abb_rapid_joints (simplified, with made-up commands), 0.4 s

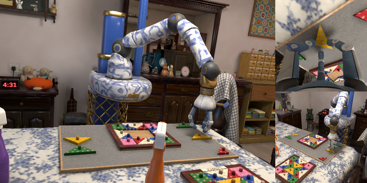R joints -46 58 -28 84 32 46 67, 536 252 59, 1 -1 -100, 49 -87 1, 36, tips 0 -26 146, 23 13 146, -22 13 146. Torso joints 470. Base. Camera 1343 -388 388, -91 36 -20, 35 93 10
MoveAbsJ [-46.2,57.6,-27.9,84.1,32.4,46.0,67.5], v10, fine, tool0;
g_MoveTo 35.6;
Set_thumb [0.0,-25.8,146.4];
Set_index [22.7,13.0,146.3];
Set_middle [-22.1,12.6,146.0];
Set_torso [470.4];
Set_base [0.0,0.0,0.0];

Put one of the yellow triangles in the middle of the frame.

MoveAbsJ [-45.4,58.9,-27.4,83.5,32.8,45.3,67.0], v20, fine, tool0;
g_MoveTo 29.8;
Set_thumb [0.0,-20.8,146.4];
Set_index [18.7,11.0,146.3];
Set_middle [-18.1,10.6,146.0];
Set_base [-0.1,0.2,0.0];
